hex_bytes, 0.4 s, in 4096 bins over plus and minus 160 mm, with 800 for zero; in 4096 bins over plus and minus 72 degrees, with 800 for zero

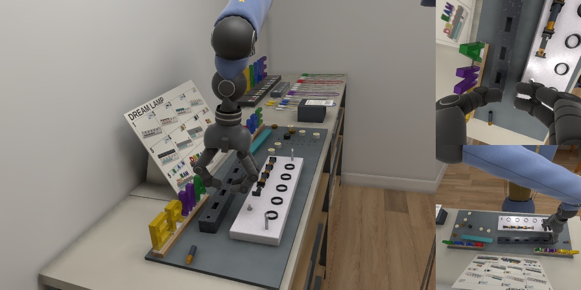R -18 431 740, -11 99 3, 98 11 -17, 20, tips 0 -22 158, 15 21 160, -15 21 160. Base. Camera 1392, -3 39 92, 100 9 0

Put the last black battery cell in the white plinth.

3415FC91B85F7E1786DE8800800800800800800800800800800800800
